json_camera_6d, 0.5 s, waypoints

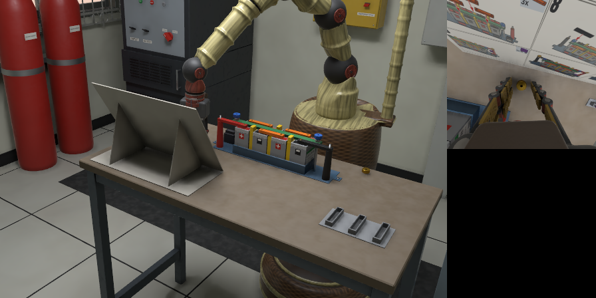R -100 -5 1620, -3 90 43, -96 -15 25, 45. Base. Camera 713, 2 -91 -42
{"arm": {"position": [-0.100, -0.005, 1.620], "rotation": [-0.287, 0.402, -0.869, -0.957, -0.146, 0.249], "gripper": 0.045}, "base": [0.000, 0.000, 0.000]}

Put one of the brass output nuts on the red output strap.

{"arm": {"position": [-0.100, 0.006, 1.626], "rotation": [-0.287, 0.402, -0.869, -0.957, -0.146, 0.249], "gripper": 0.045}, "base": [0.000, 0.000, 0.000]}
